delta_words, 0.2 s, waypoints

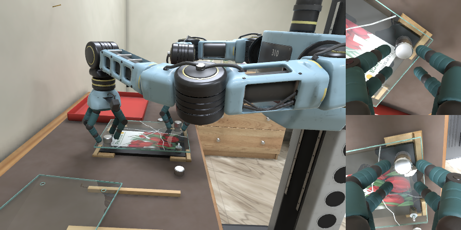R 35 302 727, 0 100 0, 99 0 -17, 33, tips 19 -25 131, 19 25 131, -19 24 131, -19 -24 131. L -172 302 620, 0 100 0, -84 0 -54, 33, tips 18 25 131, 19 -25 131, -19 -25 131, -19 24 131. Base. Camera 1118, 2 35 94, 100 -7 0

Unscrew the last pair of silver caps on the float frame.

R left 10 away 5 cw 35 open 1t500500500i500500500m500500500r500500500 L right 11 away 3 cw 35 open 1t500501500i500499500m500501499r500500500 B500500500
